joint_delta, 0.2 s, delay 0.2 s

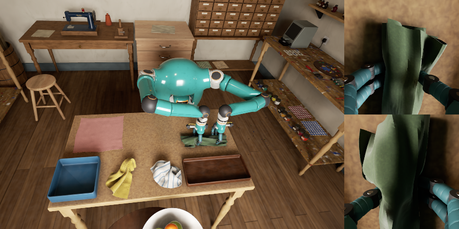R joints 127 32 -89 101 -82 77 96, 415 66 17, 2 0 -100, -100 1 -2, 46, tips 0 -32 145, 12 31 147, -12 30 146. L joints 91 73 -56 128 -91 93 76, 419 188 19, 3 -1 -100, 100 0 3, 44, tips 0 30 145, 12 -30 147, -12 -31 146. Torso joints 371. Base. Camera 1192 -266 1000, -71 14 -69, 13 99 7

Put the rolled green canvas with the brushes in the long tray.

R503472503470503504498486t500508499i500493499m500494499 L487529508501506491474486t500491498i500507499m500507499 B500500500
